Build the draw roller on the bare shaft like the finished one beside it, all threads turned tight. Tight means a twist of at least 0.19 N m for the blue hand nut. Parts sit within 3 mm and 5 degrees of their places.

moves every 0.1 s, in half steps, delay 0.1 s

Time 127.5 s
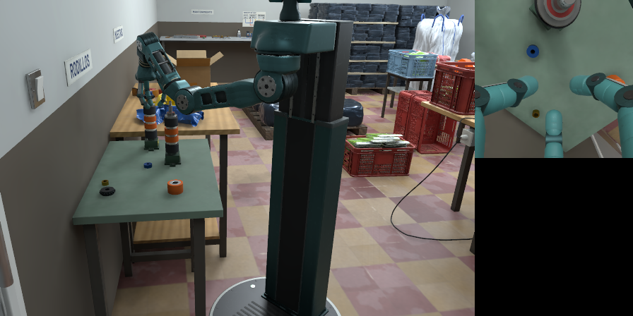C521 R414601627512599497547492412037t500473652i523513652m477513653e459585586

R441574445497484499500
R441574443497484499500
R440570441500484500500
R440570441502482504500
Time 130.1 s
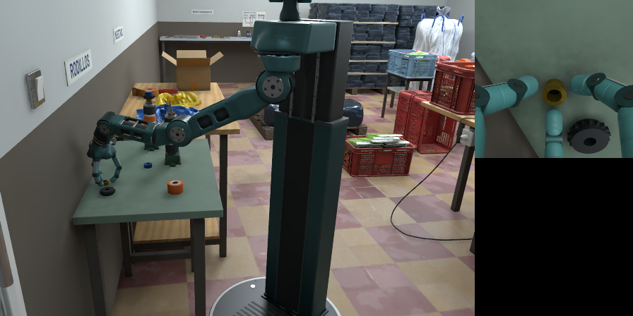C521 R378660587500600500576500435037t500473652i523513652m477513653e456602560

R500500500
hold
Rt500502500i498499500m503499500
Rt500504500i496498500m504497500
hold
Rt500504501i496498500m505497500
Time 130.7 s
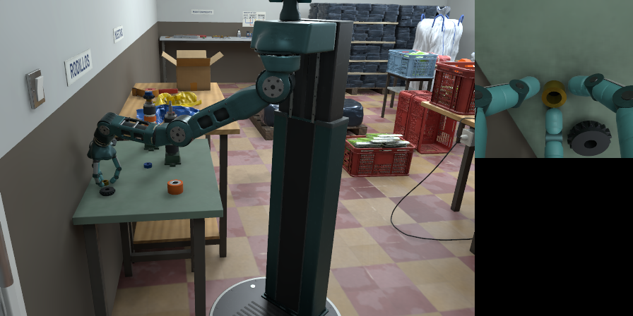C521 R378660587500600500576500435030t500477652i521512652m480512653e456602560

Rt500504501i496498500m505497500
Rt500504500i496498500
Rt500506500i496498500m505497500
Rt500506500i498499500m501500500
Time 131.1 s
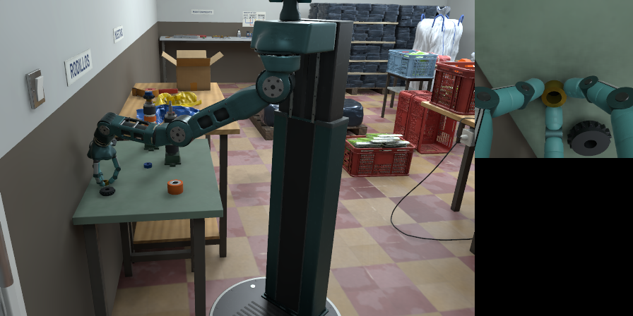C521 R378660587500600500576500435022t500481653i517510653m484509653e456602560

Rt500503498i496498498m504497497
Rt500505497i492495496m509495495
R500498500t500508495i488493493m513493493
R500484500i489494494
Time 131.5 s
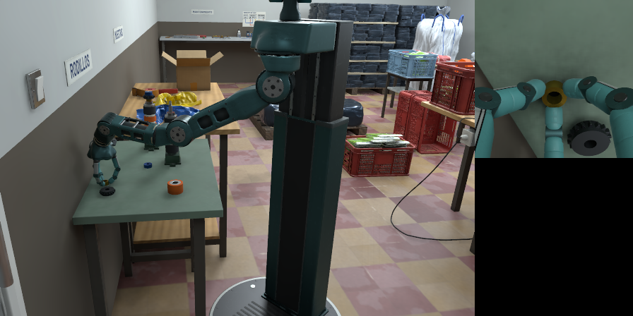C521 R378660587500600500576500435019t500482652i516509652m485509652e456602560

R501464502
R505444507500502500500
R513428514500506500500
R528424536499512498500
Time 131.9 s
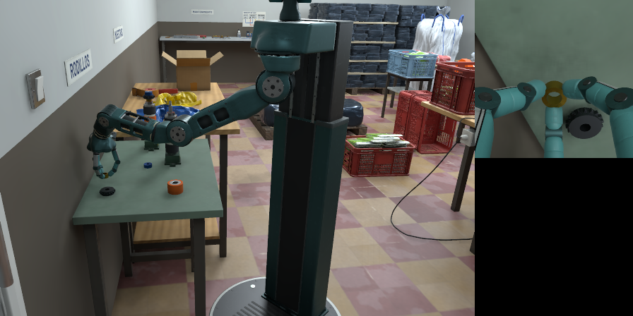C521 R379649588499600500575501433019t500482652i516509652m485509652e456602560

R543426555499516498500
R549426564499518498500
R549424564499518498500
R548424562499518498500
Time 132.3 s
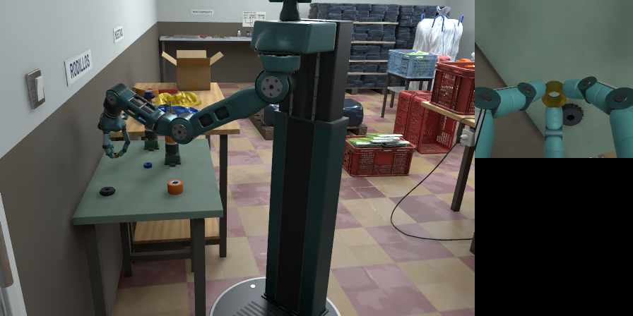C521 R389633601500600500565500424019t500482652i516509652m485509652e457601568

R550424561501518497500
R554428560500518496500
R556428561499516498500
R558428560499516498500
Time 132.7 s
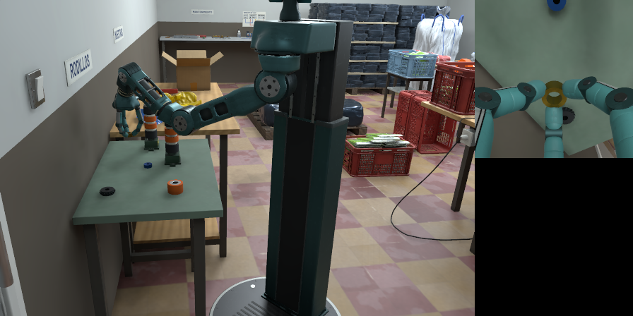C521 R400617615501600499555499416019t500482652i516509652m485509652e458596576

R557428558500516500500
R558426554500514500500
R557424552502514499500
R558424554503514501500
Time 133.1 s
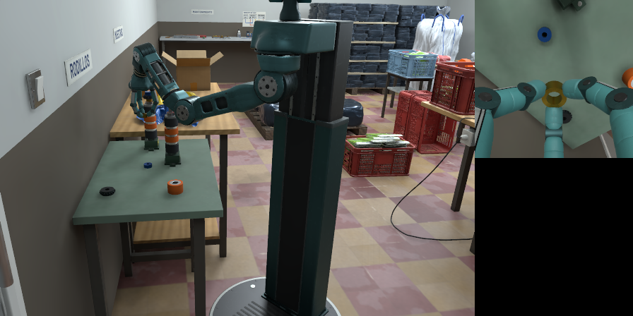C521 R414599628501600500544500410019t500482652i516509652m485509652e460589586

R558428554503512501500
R559444557502510499500
R557462558500508500500
R549486549
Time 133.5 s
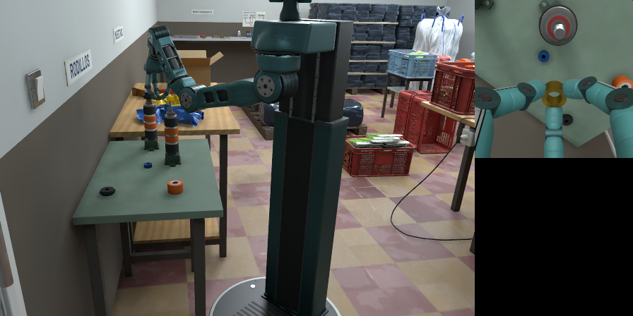C521 R425589639500600501538501407019t500482652i516509652m485509652e464581595

R535500535500502500500
R518504516
R504502505
R500500500
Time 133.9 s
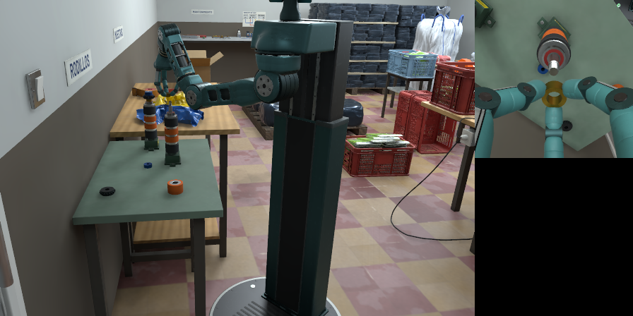C521 R430589644500600500537500407019t500482652i516509652m485509652e467582599

hold
hold
R504502505
R509506511i489495495m511494494
R510512513i489495495
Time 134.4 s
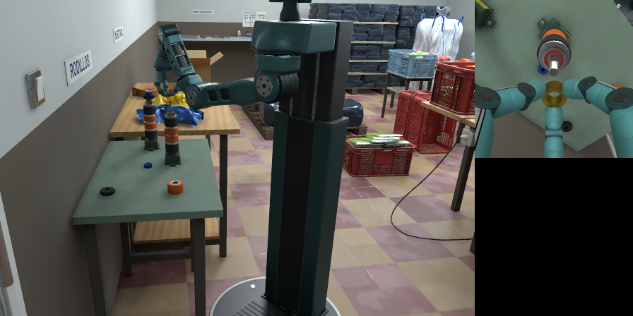C521 R430589645500600501537501407019t500482652i516509652m485509652e468582599

R507516510i489495495
R505520507i489495495m511495495
R501524502i489495495m511495495
R500524500i489495495m511495495
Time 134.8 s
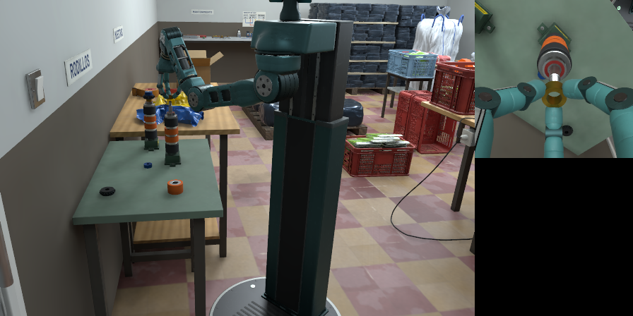C521 R432593647500600500537500407019t500482652i516509652m485509652e470585600

R499522498i489495495m511495495
R500522500i489495495m511495495
R500522500i489495495m512495495
R502524499i489495495m512495495
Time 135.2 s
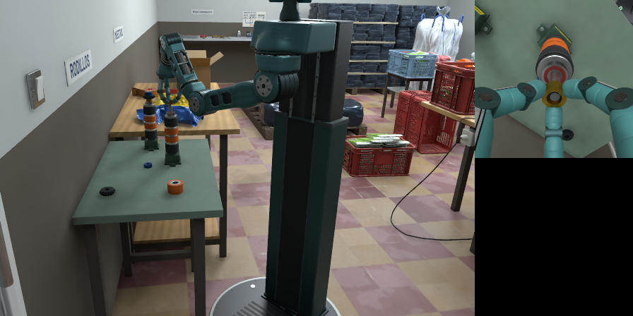C521 R432598647500600501537501407019t500482652i516509652m485509652e471589599

R502526499i489496495m512494494
R500528500i489496495m512494494
R500526500i489496495m512495494
R500516500i489496495m512495494
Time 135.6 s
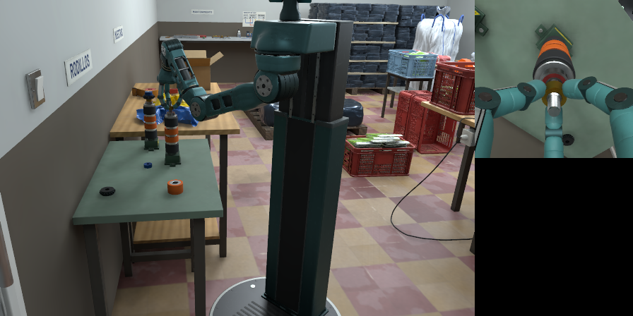C521 R432604647500600500537501407019t500482652i516509652m485509652e472593597

Ri489496495m512495494
R500500500i489496495m512495494
Ri489496495m512495494
Rt500506498i492497497m509496496
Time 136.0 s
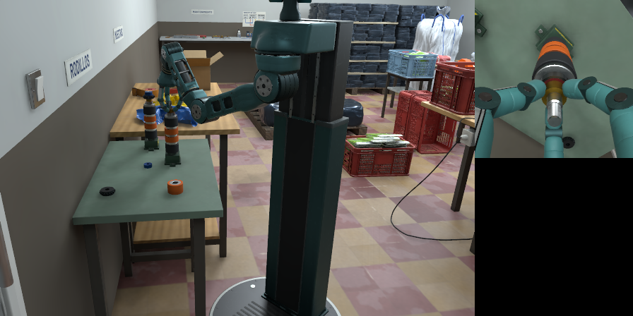C521 R432605647500600501537501407019t500482652i516509652m485509652e472594597

Rt500502499i497499499m503499499
Rt500499500i501500500m499500500
Rt500499500m499501500
Rt500498500i501501500m499501500
Rt500498500i502501500m498501500
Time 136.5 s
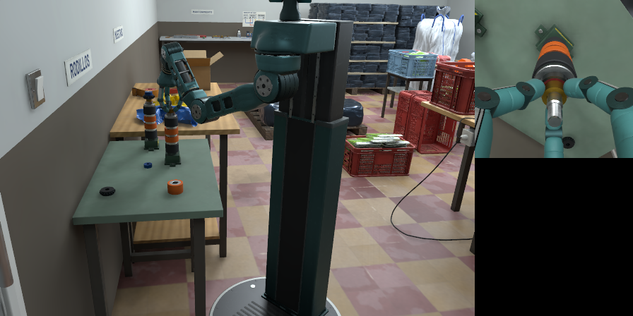C521 R432605647500600501537501407023t500480653i518510652m483510653e472594597

Rt500495500i505503500m494503500
Rt500494500i506503500m494504500
Rt500495500i504502500
Rt500497500
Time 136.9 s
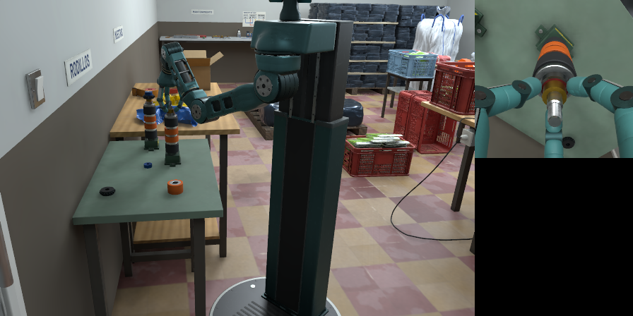C521 R432605647500600501537501407034t500475653i522513652m478513653e472594597

hold
hold
R500498500
R500484500
R502468499
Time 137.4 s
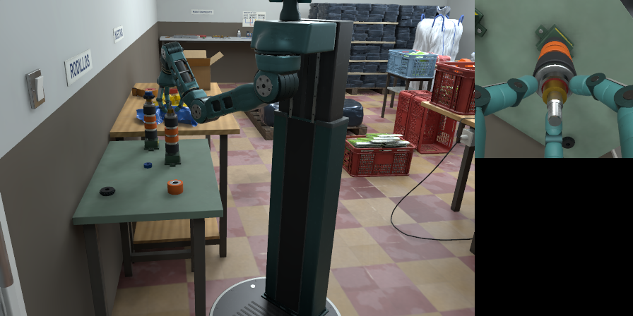C521 R432604647500600501537501407037t500473653i523513652m477513653e472593597

R502450499
R500438500
R500444500
R500458500
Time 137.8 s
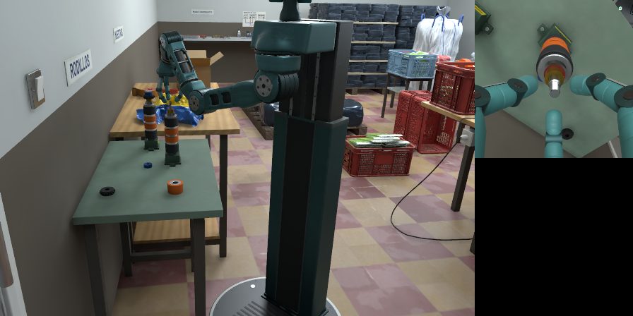C521 R432591647500600501537501407037t500473653i523513652m477513653e469584600

R500476500
hold
hold
hold
R488496483502502495500t500495500i505503500m495503500
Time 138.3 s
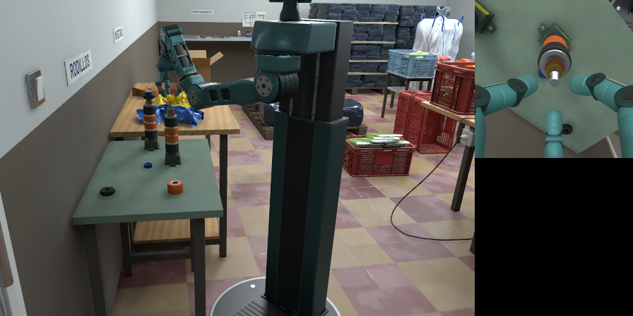C521 R432589647500600501537501407037t500473653i523513652m477513653e469582600

R475492467505504491500t500489500i510506500m491505500
R458504448505504491500t500486500i512507500m488507500
R448522435503506492500
R446544430499506492500
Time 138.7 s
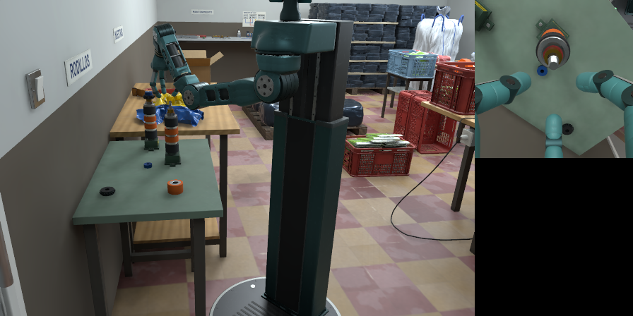C521 R424591637506600503534501406062t500460653i534520653m466520653e462582592

R449558431496504495500
R449564432494502496500
R452566434493502499500
R453566431493502499500
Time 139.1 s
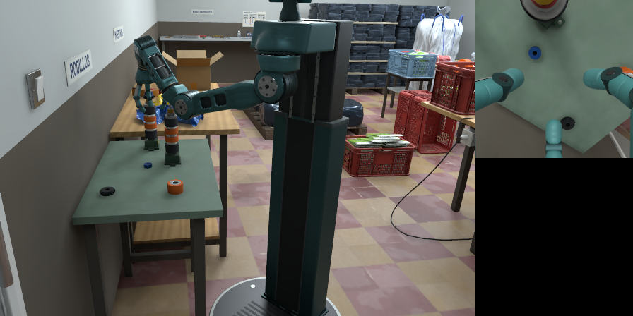C521 R414602624509600500532497405066t500458653i536521653m464521653e457589581

R455564430495502498500
R456562428
R458564427499500498500
R459564424500498500500
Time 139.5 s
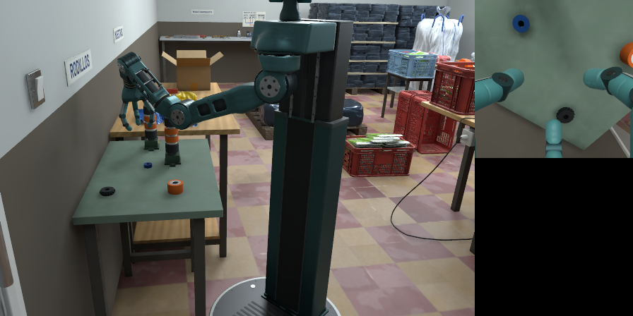C521 R405616608511599497531494405066t500458653i536521653m464521653e455595571

R459560424
R461562423502496504500
R463562424502496506500
R464562422501496508500
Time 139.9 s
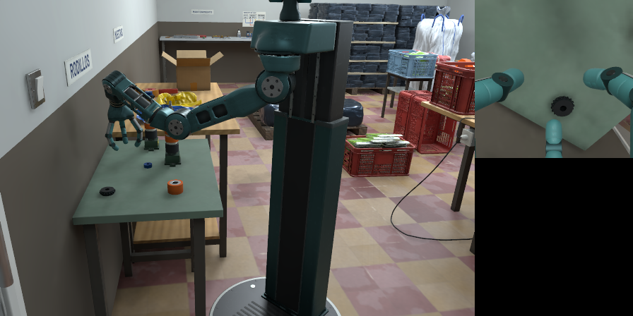C521 R395632589509600498533495406066t500458653i536521653m464521653e455600560

R465560424501496508500
R467556427501496508500
R469550433502498510500
R475538447501498508500
